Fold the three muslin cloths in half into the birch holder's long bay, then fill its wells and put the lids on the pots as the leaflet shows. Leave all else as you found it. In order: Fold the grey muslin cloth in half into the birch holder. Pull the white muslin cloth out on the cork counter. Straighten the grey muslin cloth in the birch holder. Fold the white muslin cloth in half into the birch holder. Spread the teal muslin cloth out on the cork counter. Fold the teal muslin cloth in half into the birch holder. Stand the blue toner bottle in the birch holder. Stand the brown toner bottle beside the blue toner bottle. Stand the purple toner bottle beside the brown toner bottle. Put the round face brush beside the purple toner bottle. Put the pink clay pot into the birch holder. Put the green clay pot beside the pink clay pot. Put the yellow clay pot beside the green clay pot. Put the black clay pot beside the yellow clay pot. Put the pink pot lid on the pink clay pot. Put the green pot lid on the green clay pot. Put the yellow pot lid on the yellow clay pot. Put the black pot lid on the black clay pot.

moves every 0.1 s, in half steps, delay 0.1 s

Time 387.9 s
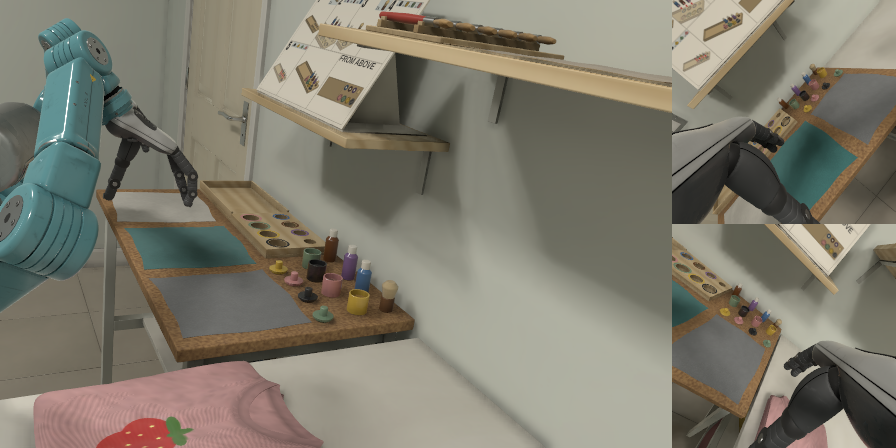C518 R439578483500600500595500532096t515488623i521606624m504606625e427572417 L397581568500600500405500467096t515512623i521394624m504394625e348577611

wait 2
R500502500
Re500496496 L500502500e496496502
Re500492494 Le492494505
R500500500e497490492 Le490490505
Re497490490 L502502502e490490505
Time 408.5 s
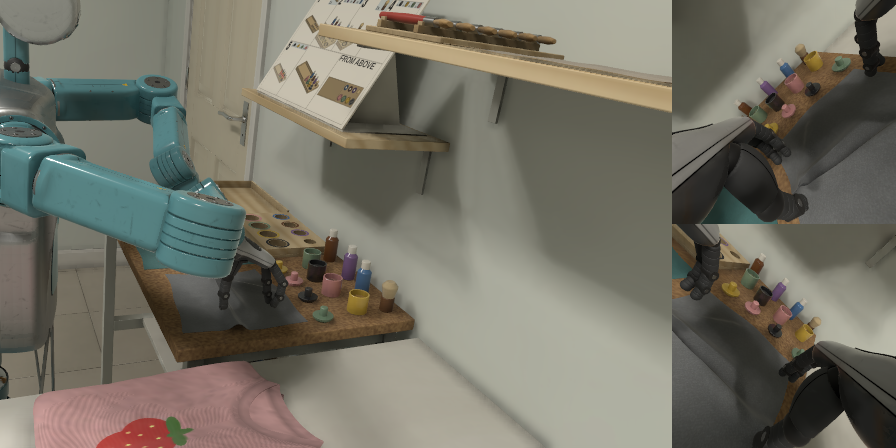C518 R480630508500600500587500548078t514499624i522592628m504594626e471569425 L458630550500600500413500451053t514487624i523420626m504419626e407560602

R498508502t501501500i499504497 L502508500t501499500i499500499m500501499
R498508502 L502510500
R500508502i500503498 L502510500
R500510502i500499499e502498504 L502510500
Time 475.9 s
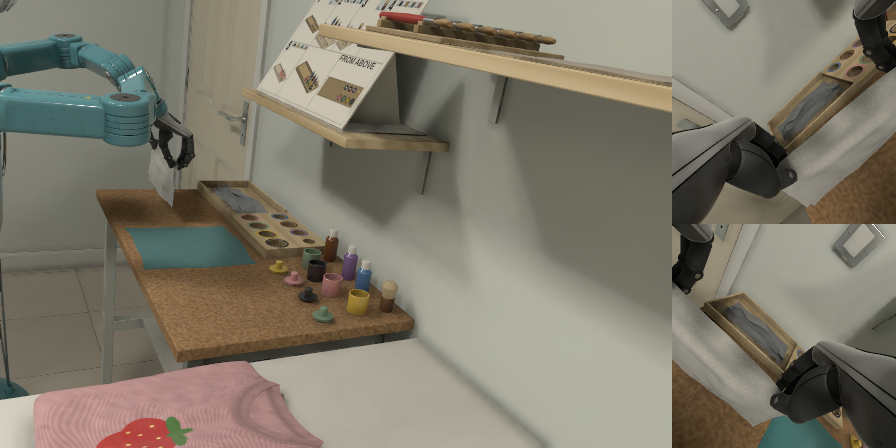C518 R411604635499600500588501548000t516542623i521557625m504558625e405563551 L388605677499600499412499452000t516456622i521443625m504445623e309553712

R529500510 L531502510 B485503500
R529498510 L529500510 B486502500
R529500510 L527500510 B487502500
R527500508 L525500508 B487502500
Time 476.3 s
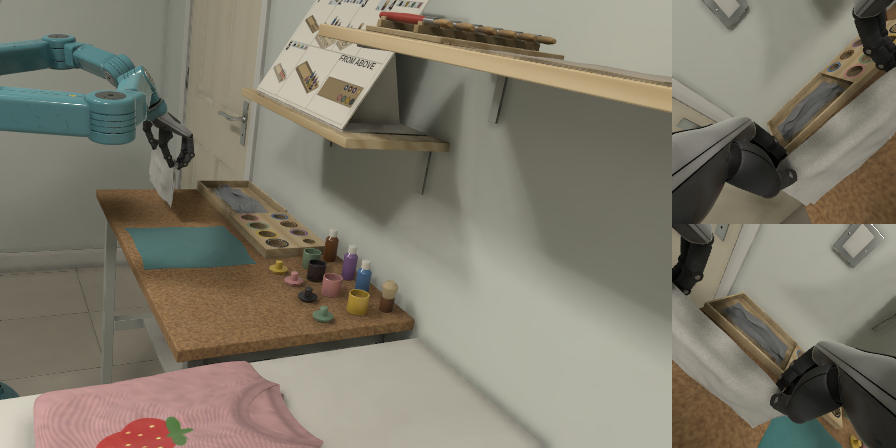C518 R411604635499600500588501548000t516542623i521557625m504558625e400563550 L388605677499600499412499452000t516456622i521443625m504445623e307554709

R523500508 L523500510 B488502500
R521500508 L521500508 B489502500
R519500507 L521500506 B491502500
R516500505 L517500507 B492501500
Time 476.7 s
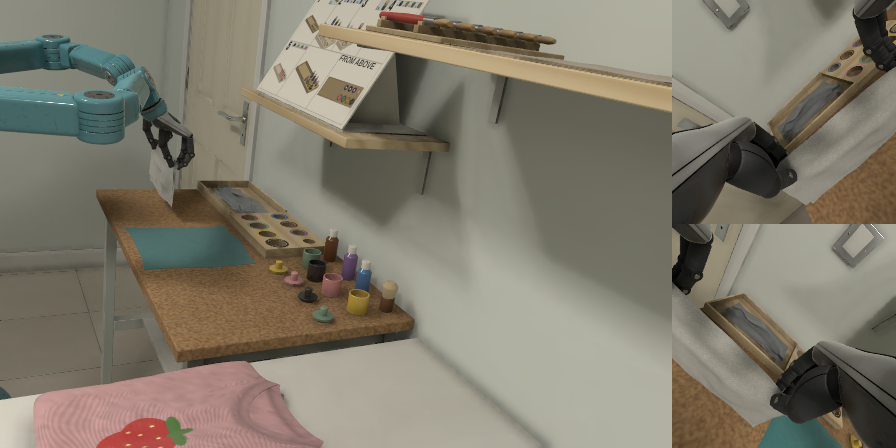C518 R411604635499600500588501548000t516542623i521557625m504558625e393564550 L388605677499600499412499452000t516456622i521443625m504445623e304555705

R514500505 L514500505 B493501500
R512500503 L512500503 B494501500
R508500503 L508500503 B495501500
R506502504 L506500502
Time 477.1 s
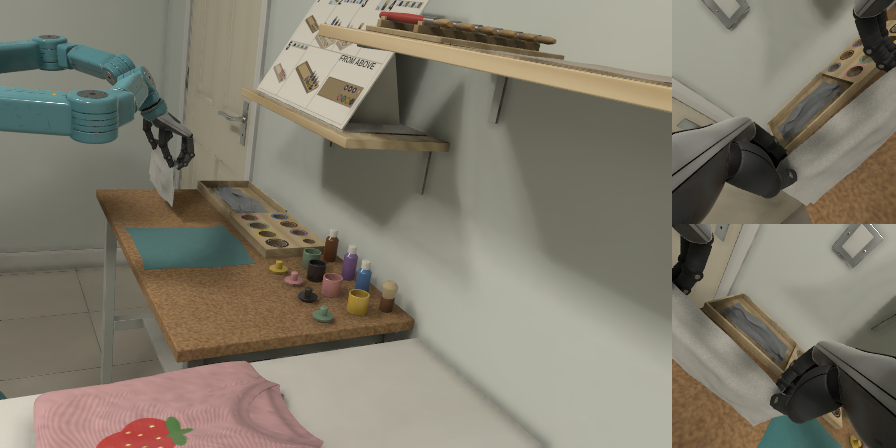C518 R411604635499600500588501548000t516542623i521557625m504558625e391564549 L388605677499600499412499452000t516456622i521443625m504445623e303555704

hold
hold
L500502502
hold
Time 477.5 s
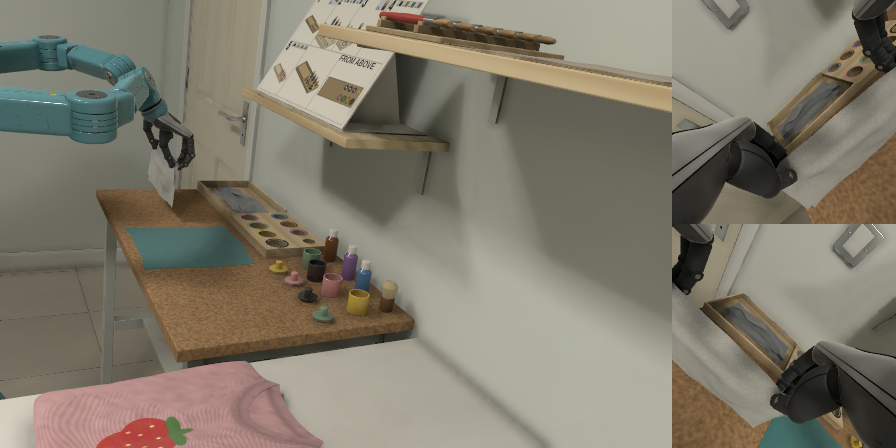C518 R411605635499600500588501548000t516542623i521557625m504558625e391564549 L388605677499600499412499452000t516456622i521443625m504445623e303555703

hold
hold
hold
R496502498502500496500 L498502498502500496500
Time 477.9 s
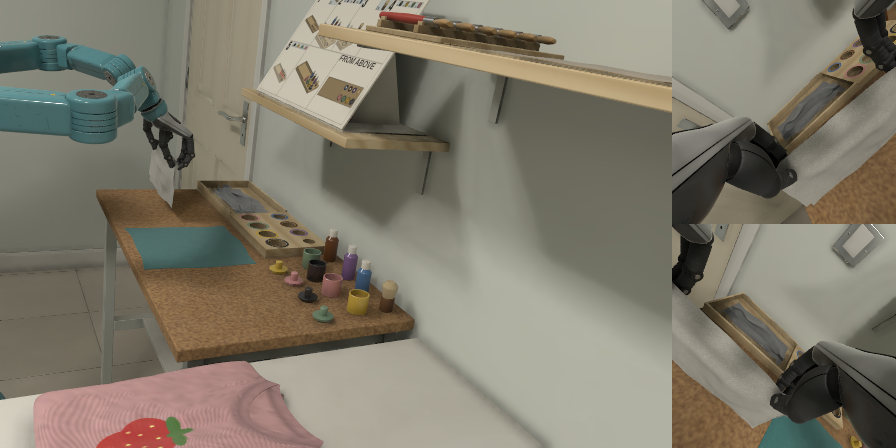C518 R411605635499600500588501548000t516542623i521557625m504558625e391564549 L388605677499600499412499452000t516456622i521443625m504445623e303555703

R494504496504500494500 L494502496504500494500
R492506495505500490500 L490506495505500490500
R487508493507500485500 L487508493509500485500
R483510491511500481500 L483510489511500481500
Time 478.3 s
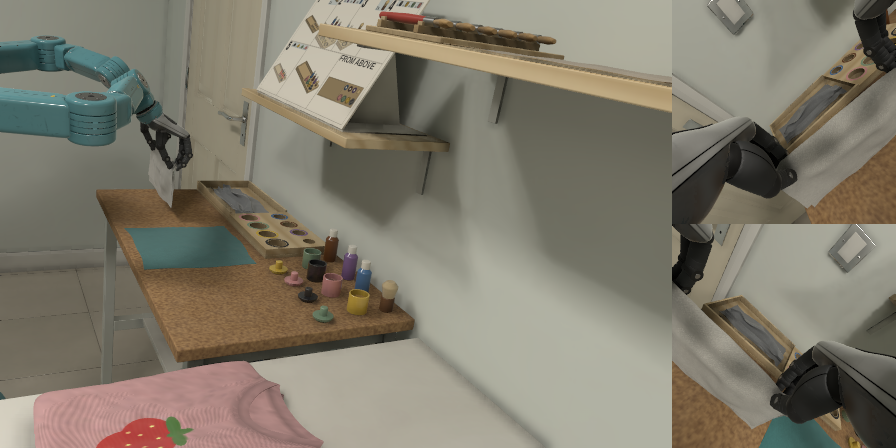C518 R410606634505600503587494548000t516543623i521557625m504558625e391565548 L387606677506600502412506452000t516456622i521443625m504445623e301556704

R481512489512500477500 L479510490512500479500
R479512488512500477500 L477512488512500477500
R477514488512500477500 L479514488512500477500
R477514488512500477500 L479514488512500477500
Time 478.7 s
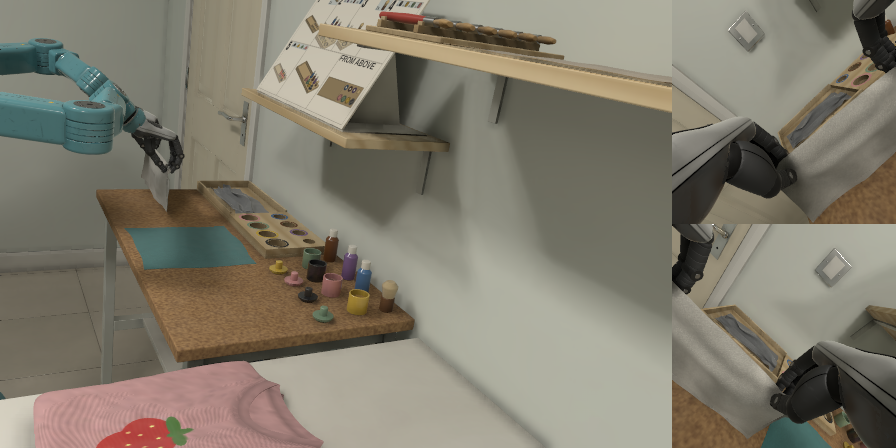C518 R406608632521597512585476547000t516543623i521557625m504558625e391568543 L383608674521597512415524453000t516456622i521443625m504445623e298559707

R477516488512500475500 L477516488512498477500e494518504
R475520486512500475500 L475520486512498477500e498522502
R473526484512500477500 L473526484512500477500e500526502
R471530484511500483500e498526496 L471530484511500481500
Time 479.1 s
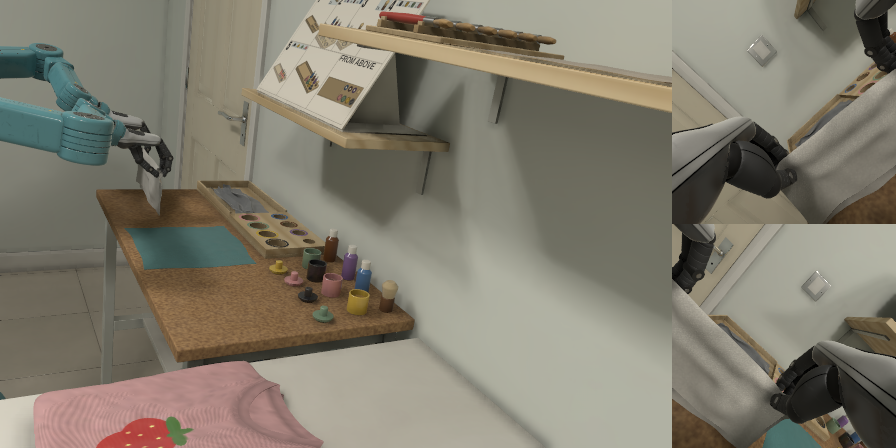C518 R402611630538590521579457544000t516543622i521557625m504558625e391573540 L378611672537591520421543456000t516456622i521443625m504445623e297563708

R471532484507500487500 L471532484509500485500
R471532484505500490500 L471532482507500489500
R469534484503500490500 L471534484505500492500
R471534486503500492500 L471534484503500492500
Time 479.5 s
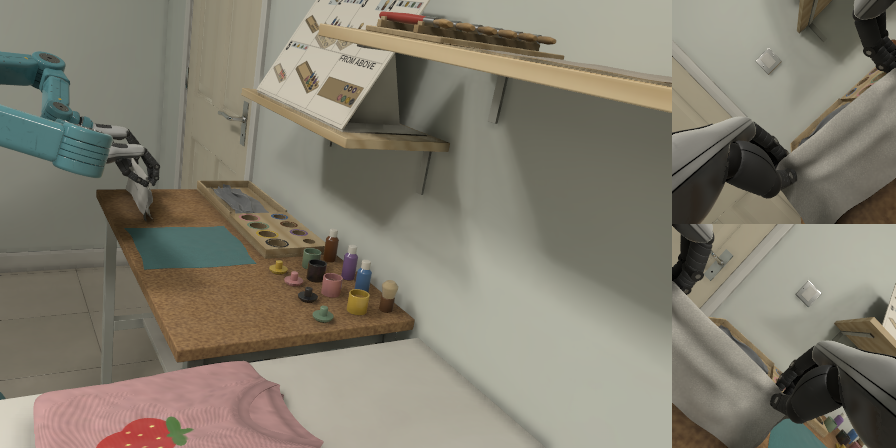C518 R396618626546585526574447541000t516543622i521557625m504558625e390579540 L373618668547585526426553459000t516456622i521443625m504445623e297570708

R471534486504500494500 L471534484504500494500
R471532484504500494500 L471532484504500494500
R471530482504500494500e492522505 L471530484504500496500
R471530484e492520507 L469530484502500496500
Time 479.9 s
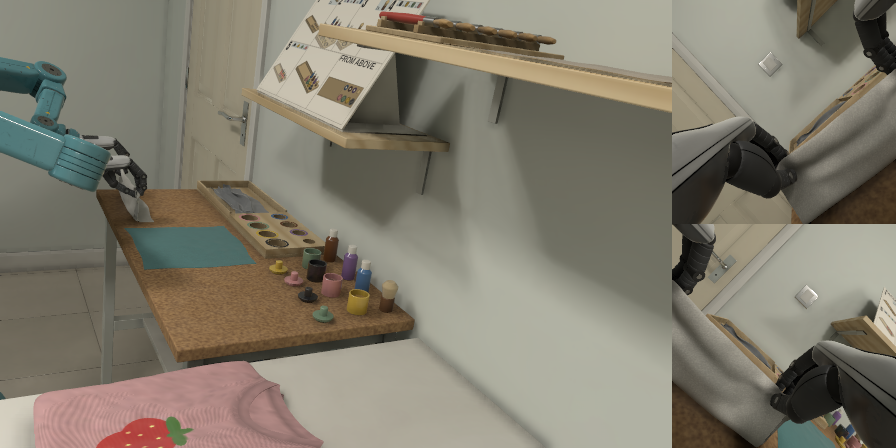C518 R390624623551581528571442539000t516543622i521557625m504558625e389586540 L367624665551581528429558461000t516456622i521443625m504445623e298577707

R469530484502500496500e492524507 L469528484502500496500
R473526486 L473526486502500496500
R479522488502500496500 L479522488502500498500e509518489
R483516491 L485516491
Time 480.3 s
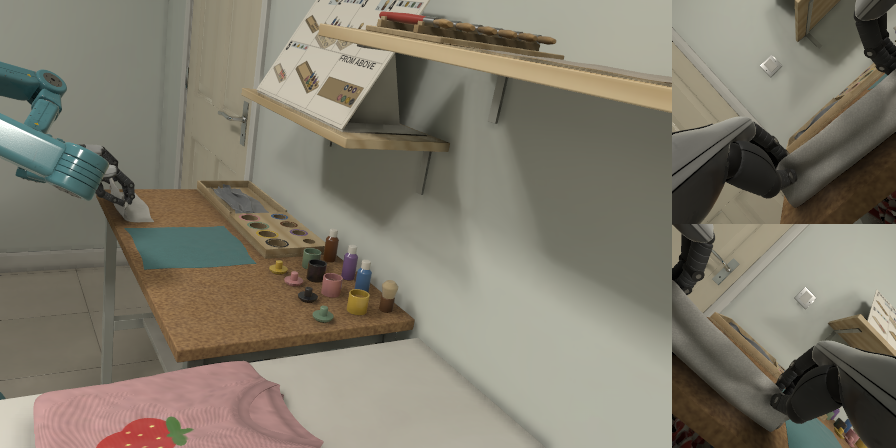C518 R384630620553580530570439539000t516543622i521557625m504558625e387591541 L361630662553579529431561461000t516456622i521443625m504445623e298583705

R487512493 L487512493502500500500
hold
hold
hold
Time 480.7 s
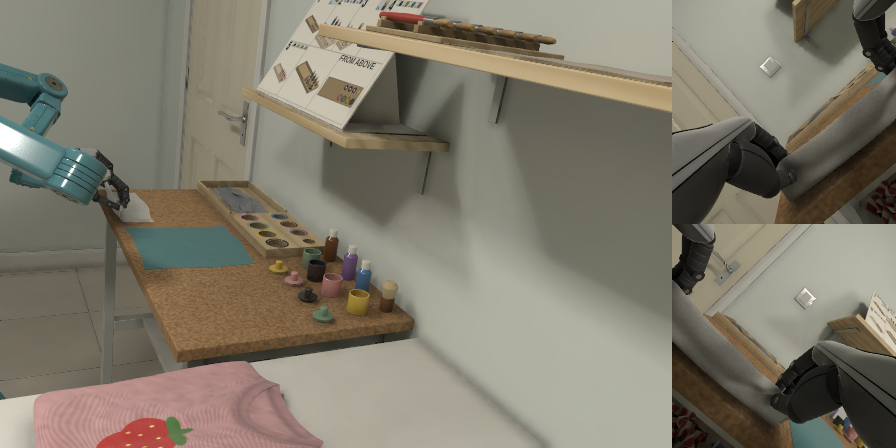C518 R382632619554579530569439538000t516543622i521557625m504558625e386593541 L359632661554579530431561462000t516456622i521443625m504445623e299585704

R500500500
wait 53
R498502498 L498504498
R494506496 L494506496e492516499
R492510495 L492508495500500498500e488524499
R488510495 L488510495e488526499
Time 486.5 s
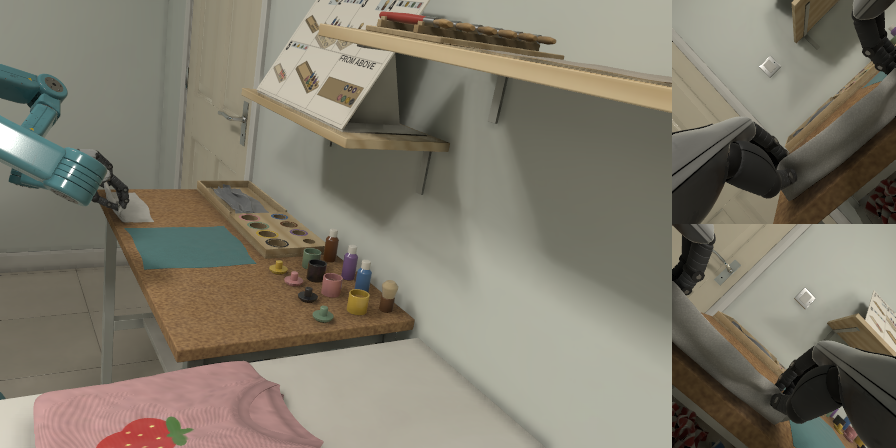C518 R381633618554579530569439538000t516543622i521557625m504558625e386594541 L358633660554579530431561462000t516456622i521443625m504445623e298587704

R485514493 L485514493e488528497
R483516491 L483516491e488528495
R485514491 L485516491500498500500e490526495
R487512491500502500500e490520497 L487514493e490526495
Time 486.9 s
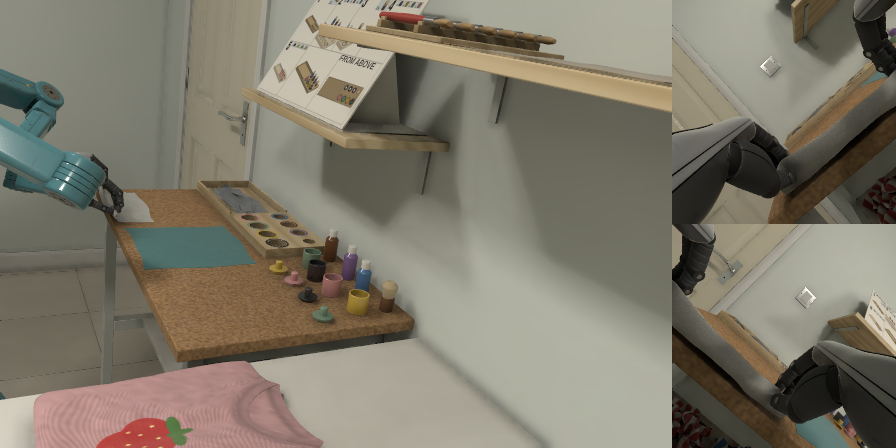C518 R378635617554579530569439538000t516543622i521557625m504558625e385596542 L355635659554579530431562462000t516456622i521443625m504445623e296592703

R490510495e489524493 L490510495e488522497
R494508496e491520493 L494506496e488518501
R498504498e496510494 L496504498
hold
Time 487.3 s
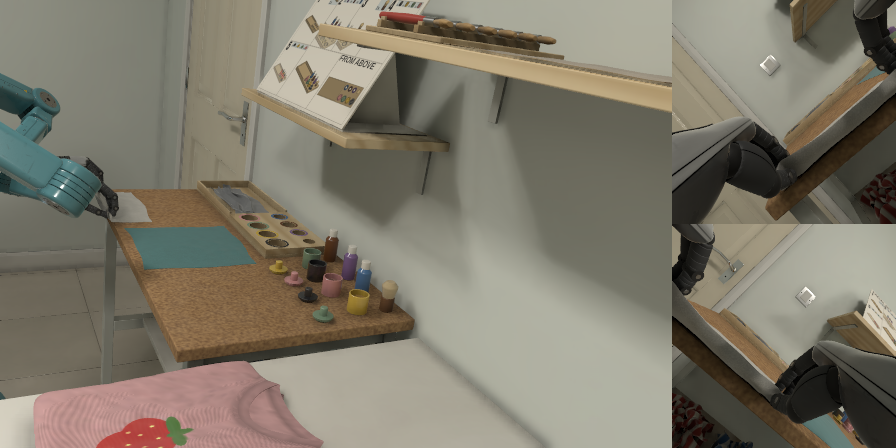C518 R376637616554579530569439538000t516543622i521557625m504558625e383600541 L353637658554579530431562461000t516456622i521443625m504445623e294596702

L500500500
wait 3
Rt500507498i500493498m500498499 Lt501494497i500507497m500499500
Rt500496500i500502499m500504500 Lt500505500i500498499m500493501
Rt499484501i500510500m500510500 Lt500517502i500490500m500487502
Rt499482502i500513501m500511501 Lt499520503i500487501m500487502
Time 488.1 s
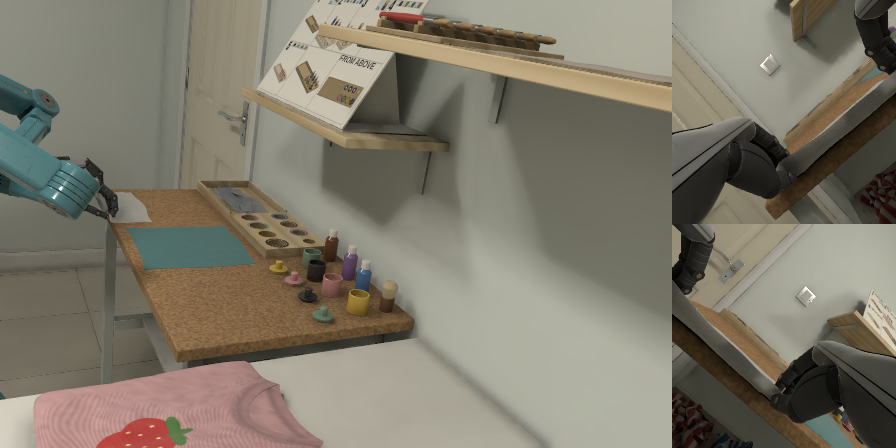C518 R376638615554579530569439538002t516541623i521557624m504560625e383601541 L353638658554579530431562462001t516458622i521443624m504441624e293597702

Rt499484502i500511501m500508501 Lt499516502
Rt500493501
hold
Lt500501500
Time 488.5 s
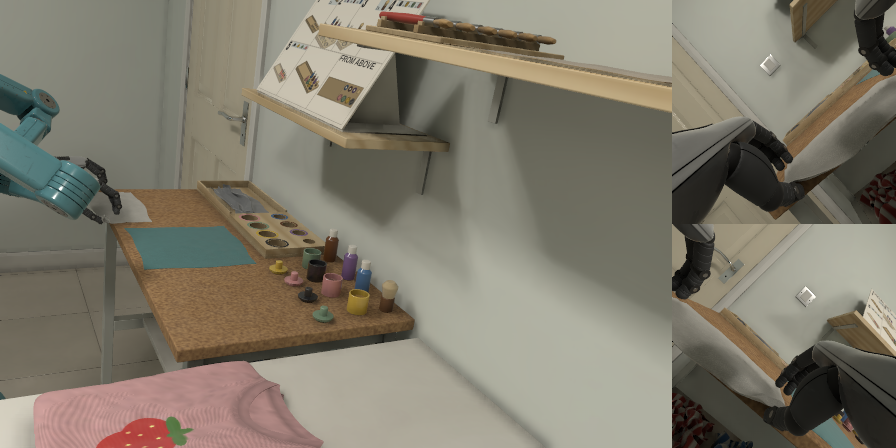C518 R376638615554579530569439538030t515524625i521569625m504569626e383601541 L353638658554579530431562462030t515476625i521431626m504430626e293597702

hold
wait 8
R496500496498500502500 L496500498498500502500
R494500494496500506500 L492500499496500506500e486508505
R489500491495500510500 L486500497495500510500e479510508
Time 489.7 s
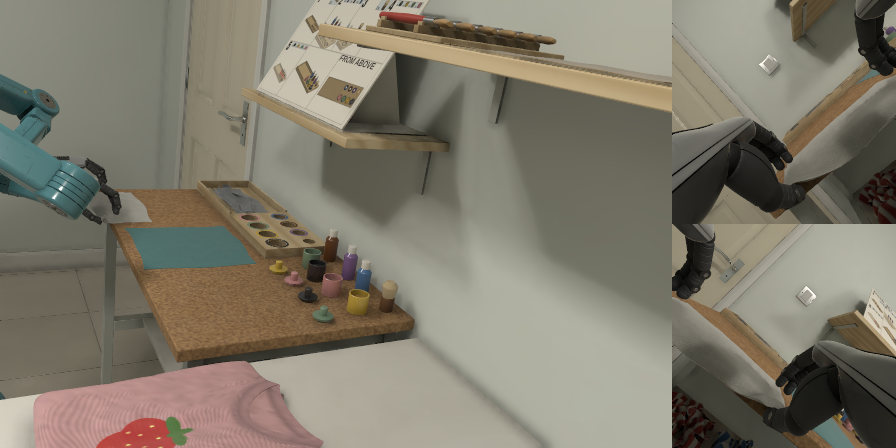C518 R376638615553580529570440538031t515524625i521570625m504570626e383601540 L352638657553580529431561461032t515477625i521430626m504430626e293597702

R487498489493500513500 L484500497493500515500e481506507
R489490491489498517500 L486492497489502519500
R496482494488498521500 L492482499488502521500
R502470498488500523500 L500470502488500521500
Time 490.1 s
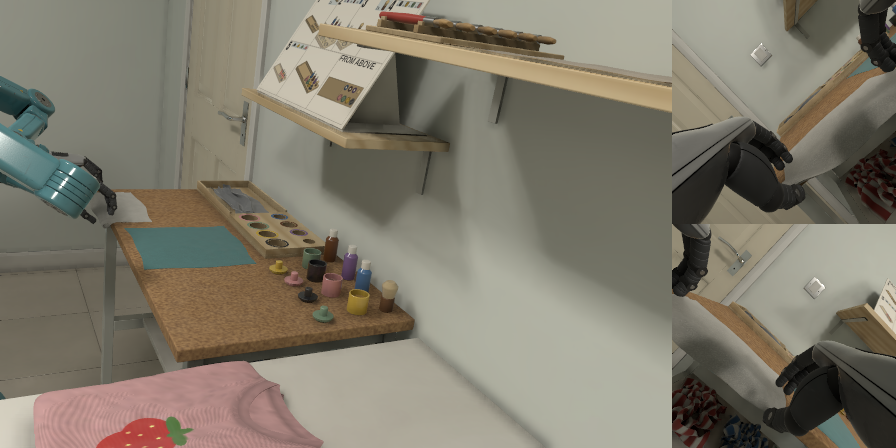C518 R373637613544587524576450542031t515524625i521570625m504570626e383599539 L349637657543587524424549458032t515477625i521430626m504430626e289598704

R506462504488500523500 L506462504490500523500
R511456507490500521500 L510456505490500523500e513450515
R515458507489500519500 L515458507490500521500e513446515
R519462511491500515500 L519460511491500515500e507456512
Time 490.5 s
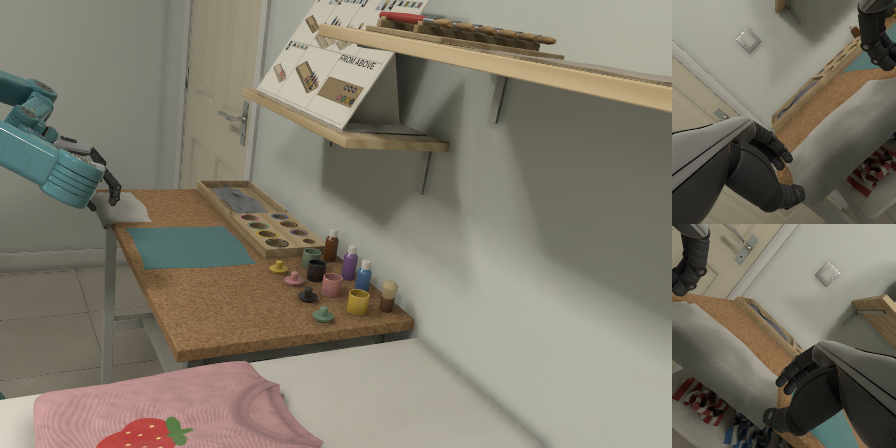C518 R374628613528595515583468546031t515524625i521570625m504570626e387592538 L350628657527595515417531454032t515477625i521430626m504430626e291587707

R523466514493500513500 L523466512493500511500e505466510
R525468516497500508500 L527468514495500508500e504472506
R527470516496500506500 L531470514496500506500e504476504
R529470518496500506500 L531470516498500506500e504476502
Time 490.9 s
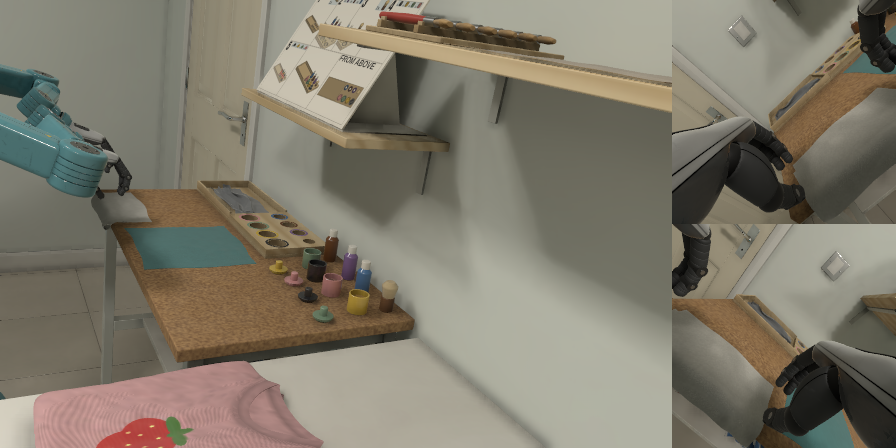C518 R379622616521597512585475547031t515524625i521570625m504570626e388588538 L355622660521597511415524453032t515477625i521430626m504430626e292582709

R529472518 L529472514496500506500e504478502
R529472518498500504500 L531472514496500504500e504478502
R529472518498500506500 L531474514496500504500
R527472518496500506500 L531472516498500504500
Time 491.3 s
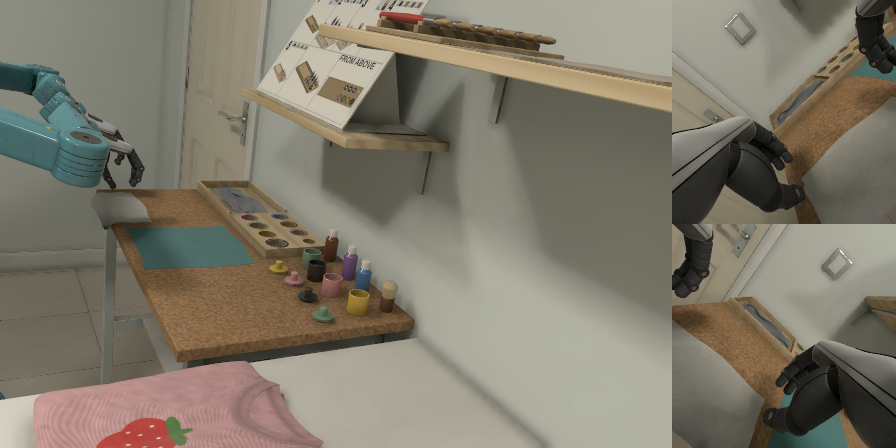C518 R385616620518598510586480548031t515524625i521570625m504570626e389583539 L361616663517598509414519452032t515477625i521430626m504430626e293577709

R527472518496500504500 L529472514498500504500
R525474516498500504500 L525476512498500504500
R521480510498500504500 L521480510496500504500
R515486507 L517484509
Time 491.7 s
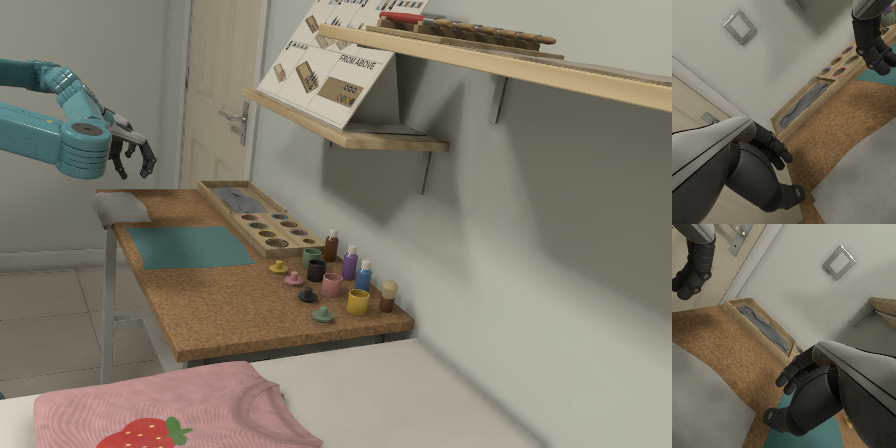C518 R390610623514599507586484548031t515524625i521570625m504570626e390579541 L367611665514599507414516452032t515477625i521430626m504430626e294574709

R511490507500500502500e502486504 L513488507
L506494504500500500500
hold
hold
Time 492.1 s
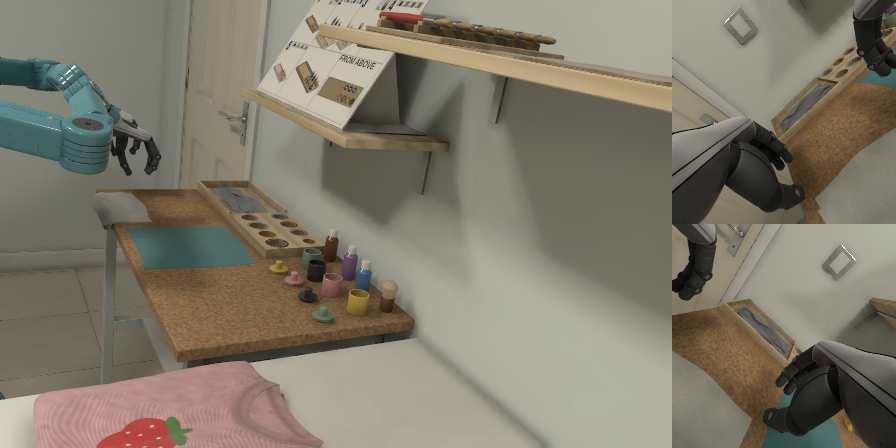C518 R392609624512599507586486548031t515524625i521570625m504570626e391577541 L369609666513599506413514452032t515477625i521430626m504430626e295572709

hold
R502500500 B504500500
B514501500
B529502500
L504504504500500502500 B542503500
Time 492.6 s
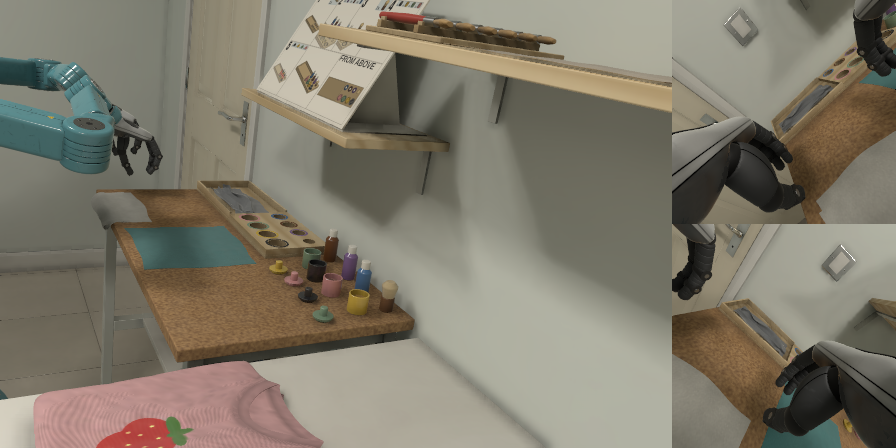C518 R393608625513599507586485548031t515524625i521570625m504570626e393577542 L370608667513599507413515452032t515477625i521430626m504430626e297572710

B552504500
B556504500
L500500500 B556504500
B552504500
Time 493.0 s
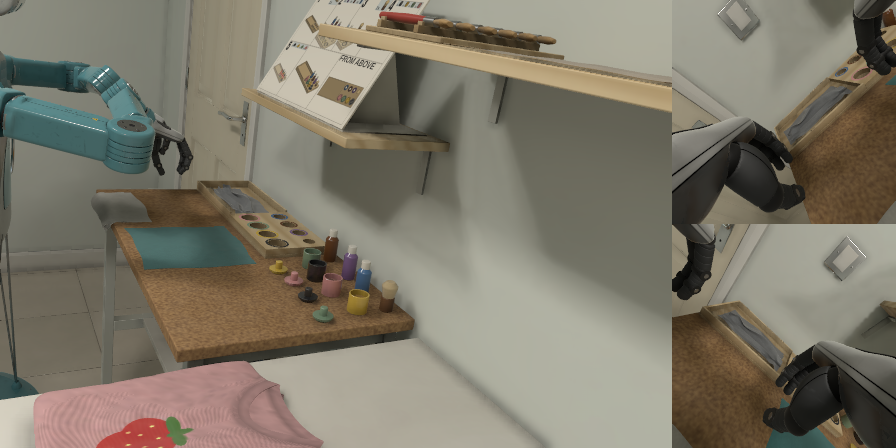C518 R412609637512599507586486548031t515524625i521570625m504570626e411577554 L389609680512599507413514452032t515477625i521430626m504430626e315572721

B543503500
B531502500
B516501500
hold
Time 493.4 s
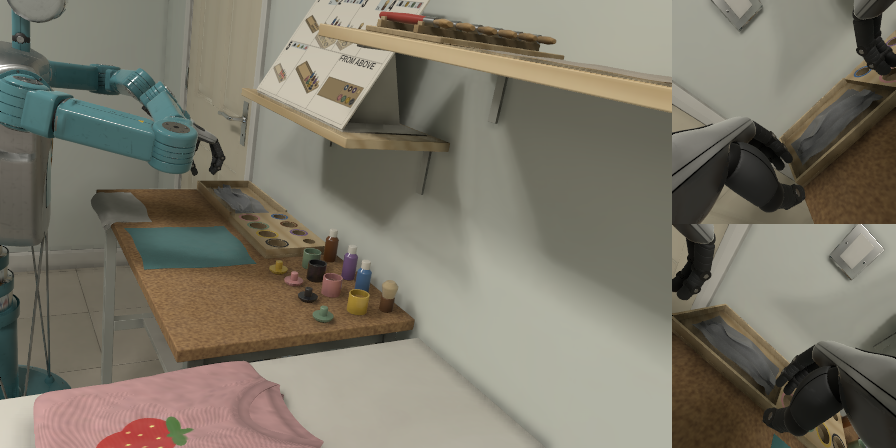C518 R429609648512599507587486548031t515524625i521570625m504570626e427577565 L406609690512599507413514452032t515477625i521430626m504430626e332572732

hold
hold
hold
hold
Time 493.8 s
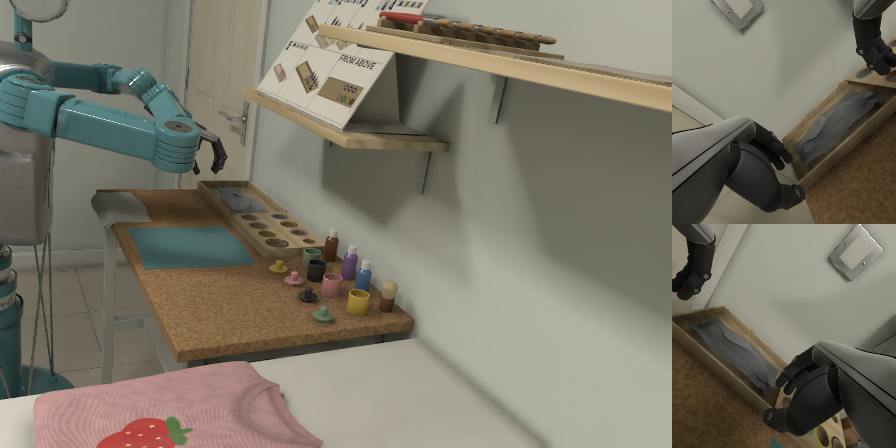C518 R429608648513599507586486548031t515524625i521570625m504570626e428577565 L406609690512599507413514452032t515477625i521430626m504430626e333572733

hold
hold
R508502503t500498500i500502500m500502500 L508502503t500504500i500496500m500496500
R517504507498500502500 L517504507498500502500
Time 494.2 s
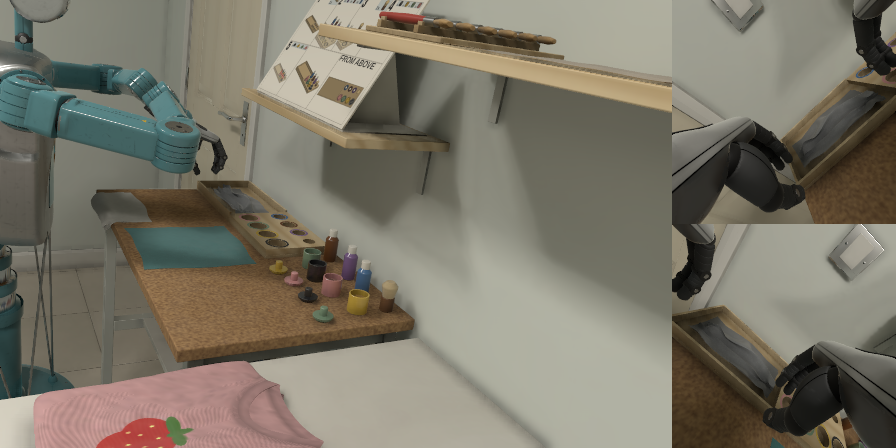C518 R429609648512599507586486548031t515524625i521570625m504570626e428577565 L406609691512599507413514452032t515477625i521430626m504430626e333572733

R525506512 L525506510
R533508518498500504500 L533508514498500504500
R542510521498500504500 L544510519498500504500
R550510524498500504500 L552510522498500504500
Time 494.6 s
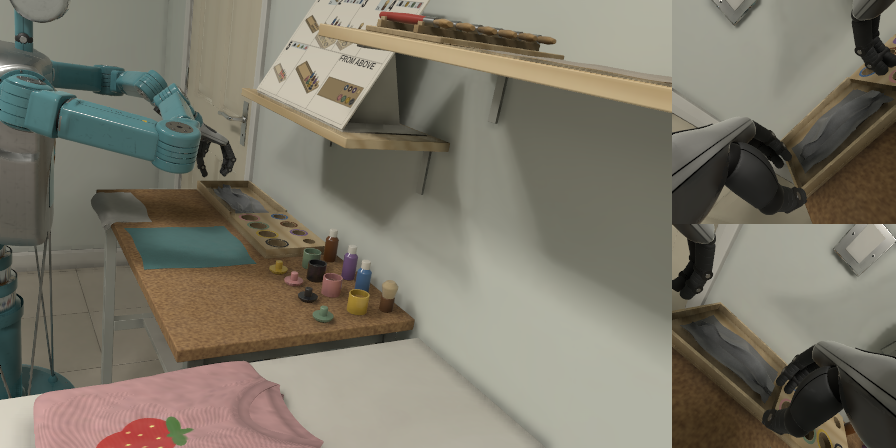C518 R435610651510599505587489548034t515522625i521572625m504571626e428577566 L412610693510599505413511452039t515481625i521426626m504426626e334573732

R552512524498500504500 L554512524496500504500
R552514524498500506500 L554514524496500504500
R552520524496500506500 L552518522498500504500e523500484
R550524524496500504500e498498522 L550524522498500504500e523500482
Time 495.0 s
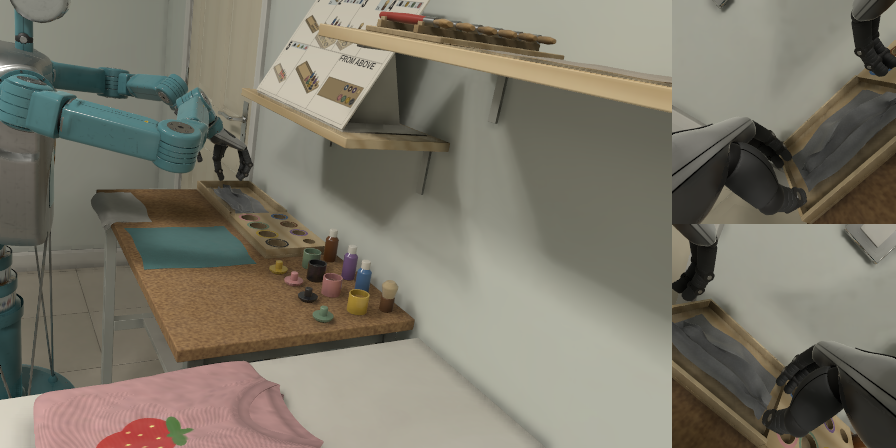C518 R446613657506600503587493548035t515522625i521572625m504572626e428578569 L423613698506600503413506452039t515481625i521426626m504426626e339574728

R544532523498500504500 L546532523496500504500
R540536519498500504500 L540536519496500504500
R531538516498500504500 L531536518498500504500
R525532512498500504500 L523534514
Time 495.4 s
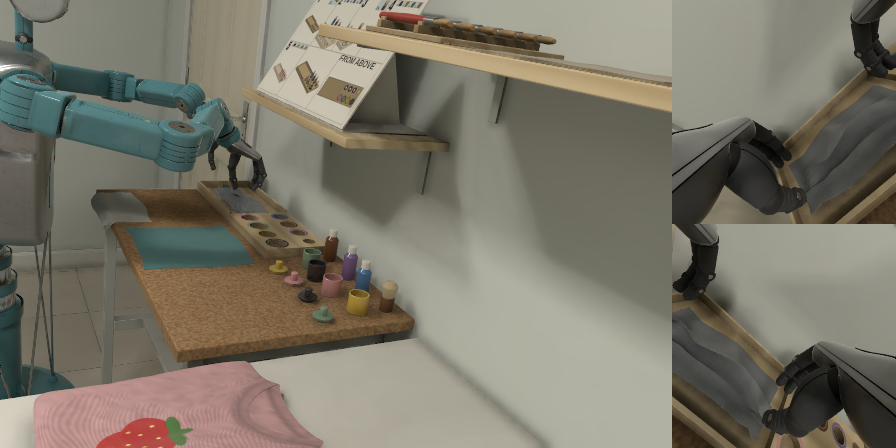C518 R455620661502600501587498549035t515522625i521572625m504572626e427579575 L432620702502600501413502452039t515481625i521426626m504426626e344575724

R517526511 L517526509498500502500
R511518507 L511518507
R506510504 L506508502
R502504500500500500500
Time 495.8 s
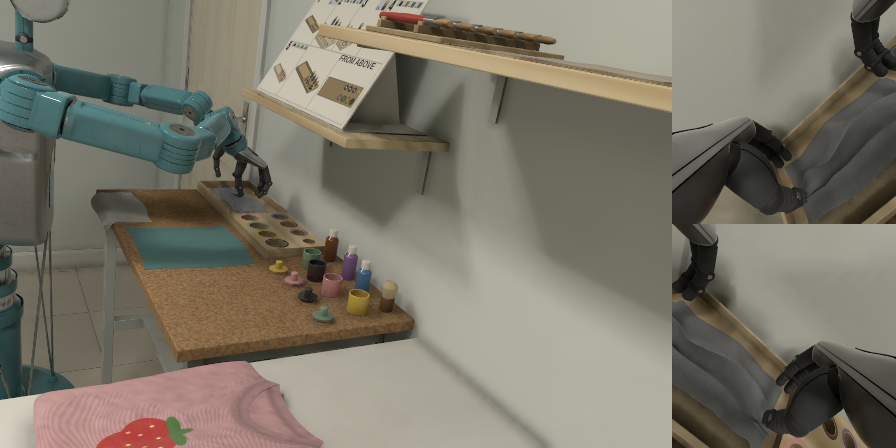C518 R458625663500600500587500549035t515522625i521572625m504572626e426581578 L435625705500600500413500451039t515481625i521426626m504426626e346577722

L500500500
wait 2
R500502502t500495500i500505500m500505500 L500502500500500502500t501504500i500496500m500496500
R500504502498500502500t500489500i500510500m500511500 L500504500498500504500t501510500i500490500m500490500
R500508504496500506500t500488500i500512500m500512500 L502508500496500504500i500490500
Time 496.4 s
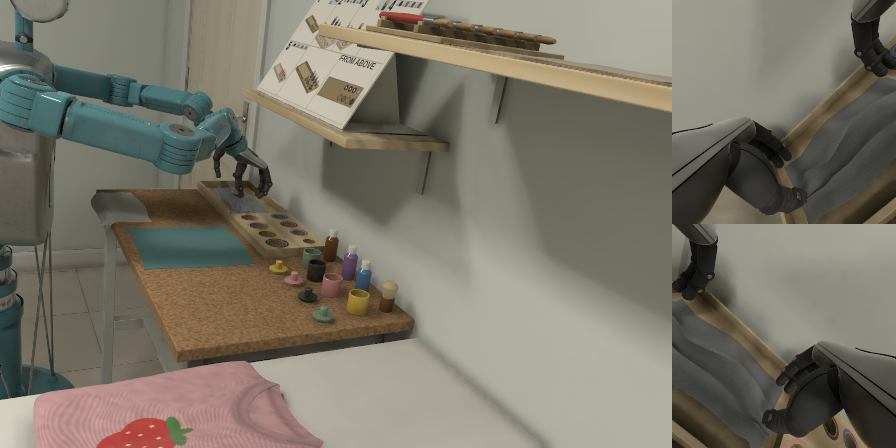C518 R458625663500600500587500549039t515520625i521574625m504574626e425581579 L435625704499600500413499452043t515482625i521424626m504424626e347578721

R502510504497500508500i500508500 L502512500496500506500
R502512506497500508500 L502514500497500508500
R500516506495500508500 L502516500495500510500
R502516506495500510500 L500518498495500510500
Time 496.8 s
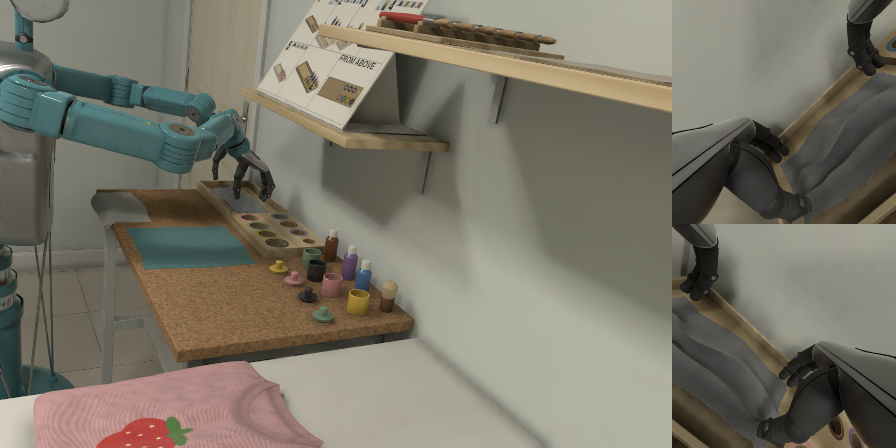C518 R459627664495600497587506549059t515510625i521584625m504584626e425581581 L436628704495600498413494452059t515490625i521416626m504416626e348578720

R502516506495500510500 L500518500495500510500
R502514506495500508500 L502514500495500508500
R500512506496500506500 L502512500496500506500
R500510504496500504500 L500510500498500504500
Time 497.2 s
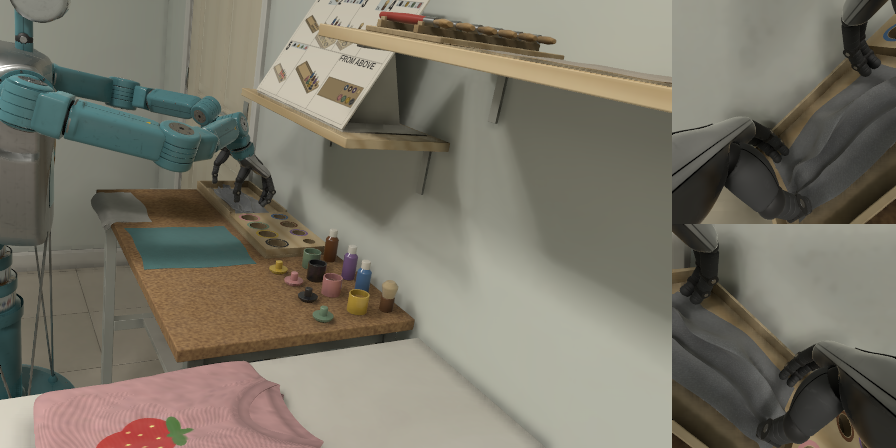C518 R459631665488599493587514548060t515509625i521584625m504584626e423581585 L435631704488599493413486452059t515490625i521416626m504416626e350579718

R500508502498502504500 L500508500498500504500
hold
R502500500500500500500
hold
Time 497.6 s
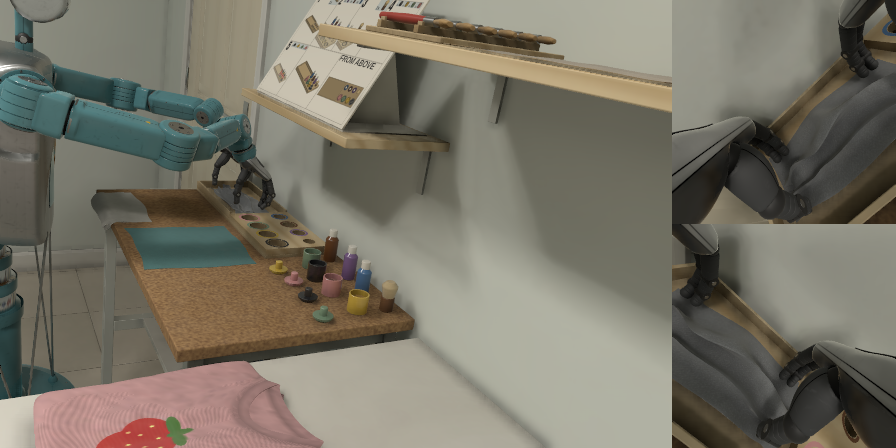C518 R459632665485598492586517547060t515509625i521584625m504584626e423582587 L435633704485598492414483452059t515490625i521416626m504416626e351579716

hold
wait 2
R500502500
L500502500
R500504500
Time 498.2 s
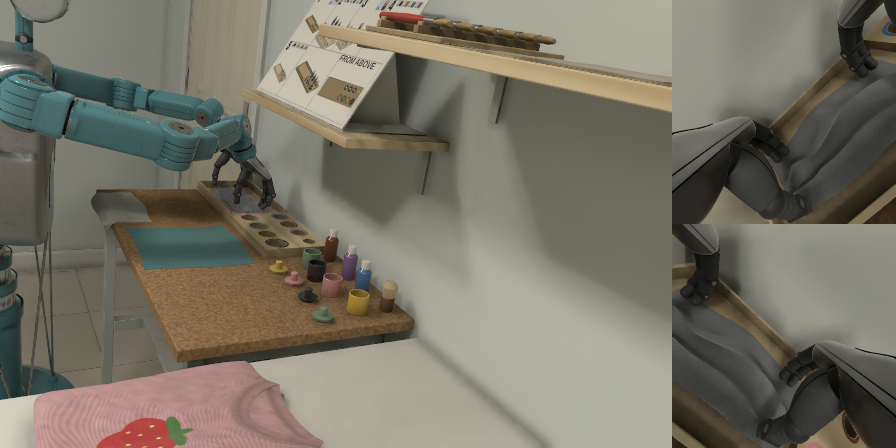C518 R459632665485599492586517548060t515509625i521584625m504584626e423582587 L435633704485599492414483452059t515490625i521416626m504416626e351579716

L500504500
hold
R498502500
L500502498
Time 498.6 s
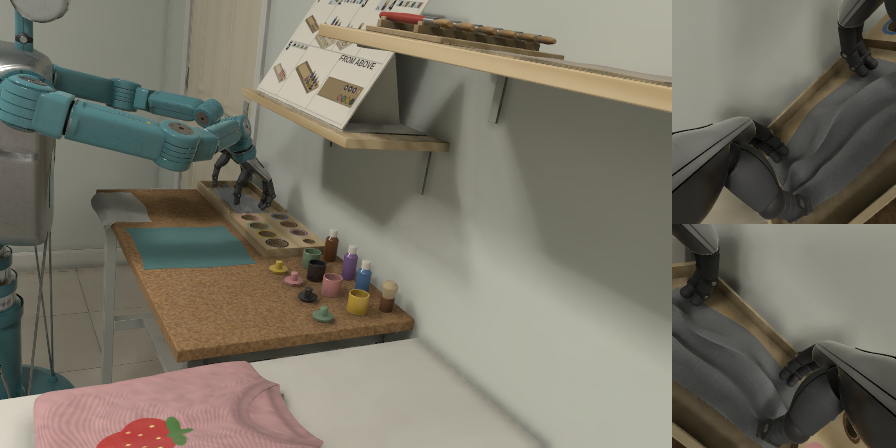C518 R459633665485599492586517548060t515509625i521584625m504584626e422582587 L436633704485599492414483452059t515490625i521416626m504416626e351580716

L498504498
hold
R500502498 L500502502
L500502500
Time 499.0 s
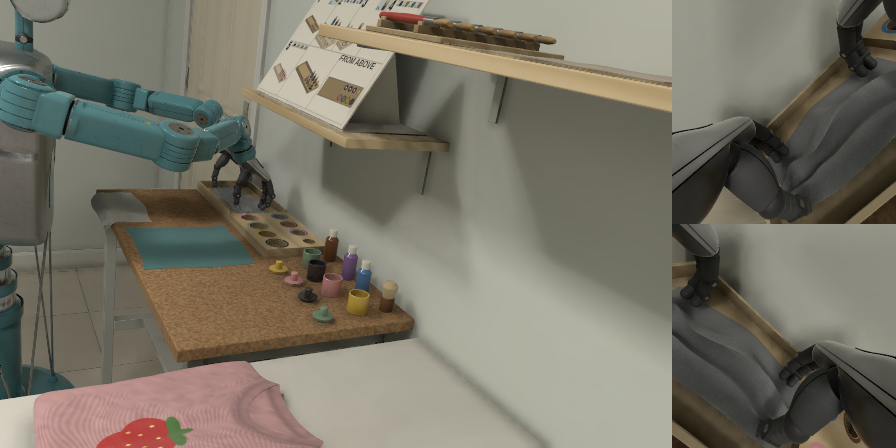C518 R458633665485599492586517548060t515509625i521584625m504584626e422582587 L435634704485599492414483452059t515490625i521416626m504416626e351580716

L500504498
hold
L500502500
R500502500 L500502500
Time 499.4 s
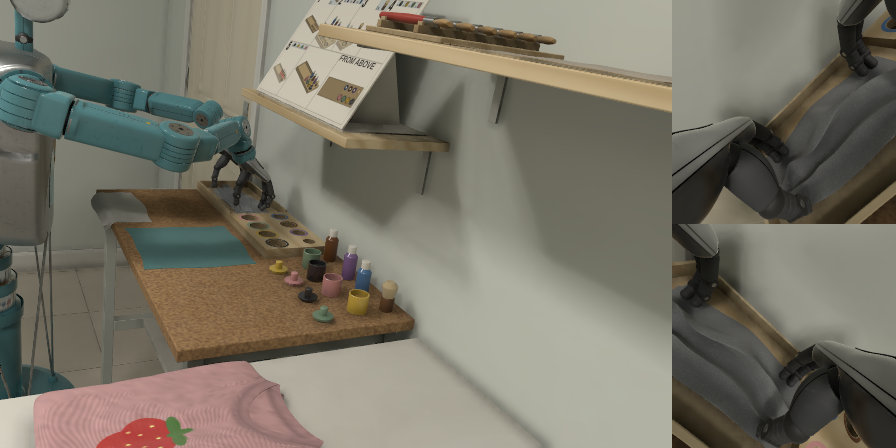C518 R458633665485599492586517548060t515509625i521584625m504584626e423582587 L435634704485599492414483452059t515490625i521416626m504416626e351580716

L500504500
hold
Lm500499500
R500502502
L498504500
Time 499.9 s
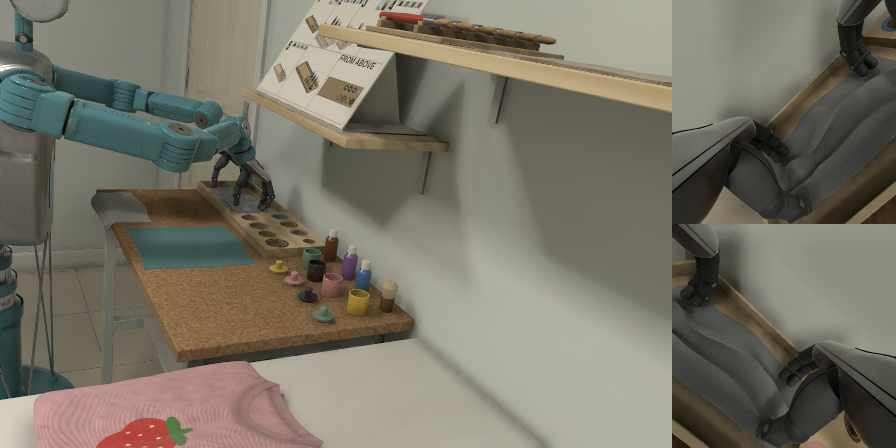C518 R458634665485599492586517548060t515509625i521584625m504584626e423582587 L435635704485599492414483452059t515490625i521416626m504416626e351581716

R500502500
L500502500
hold
Lm499499500
hold
Li500499499m500498499
hold
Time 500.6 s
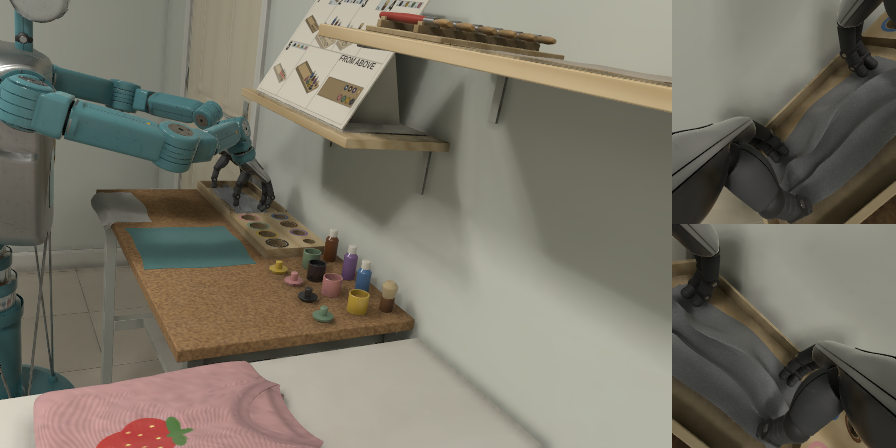C518 R458634665485599492586517548060t515509625i521584625m504584626e422582587 L435635704485599492414483452060t515491625i521416625m504415625e351581716

hold
R500502500
R500504500
R500506500 L500502500i500500501m500500501
R500506500
hold
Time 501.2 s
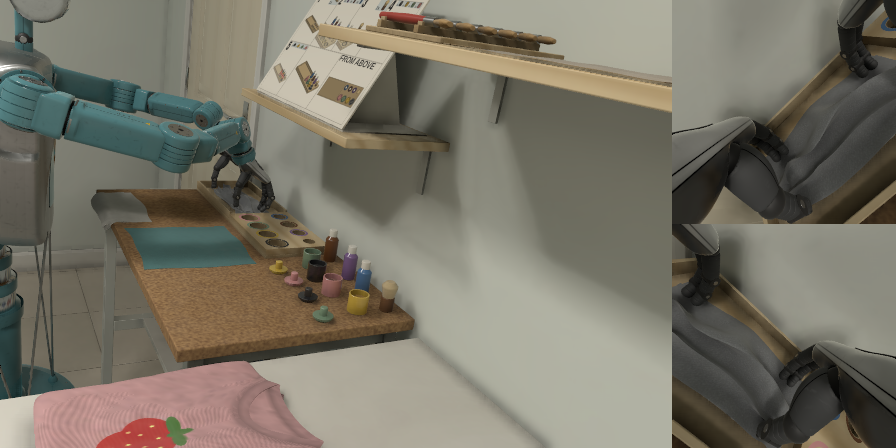C518 R458634665485599492586517548060t515509625i521584625m504584626e422583587 L435635704485599492414483452061t515491625i521415625m504415625e351581716

hold
R500502500
Rm501501500
R502502500 L500502502m500500501
R504502502 L502502504
R506502504 L506502504
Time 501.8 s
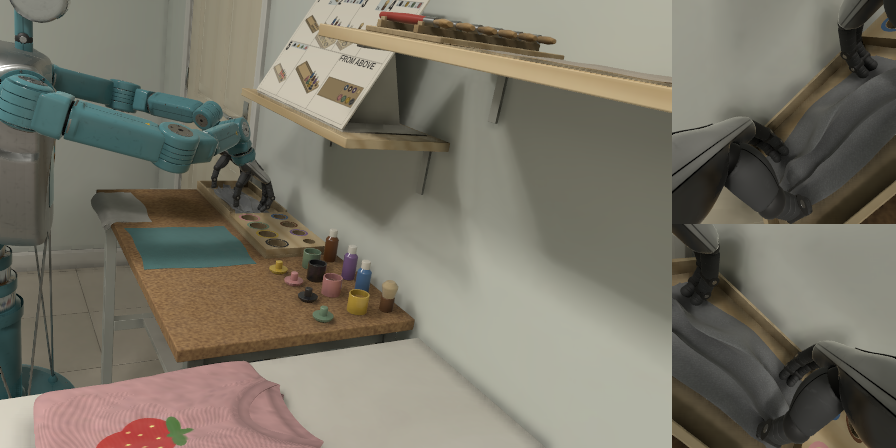C518 R459635665485599492586517548060t515509625i521584625m504584625e422583587 L435635704485599492414483452060t515491625i521416626m504415626e351581716

R506502506 L506502504
R506502504 L506502504m500499500
R506502504i501502500 L506504506
R506502504m499502500 L508504505
